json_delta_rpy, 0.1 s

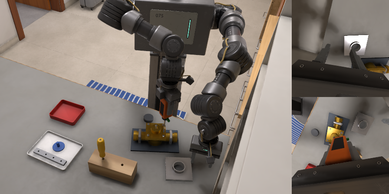R 519 -2 248, 0 0 -100, 84 54 0, 42. L 682 151 133, 1 0 -100, -21 -98 0, 58. Base. Camera 1359 -41 1094, -73 -4 -69, -9 100 3

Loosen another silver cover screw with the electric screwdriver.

{"right": {"position": {"x": -14.3, "y": -0.9, "z": -0.5}, "grip": 0.26}}
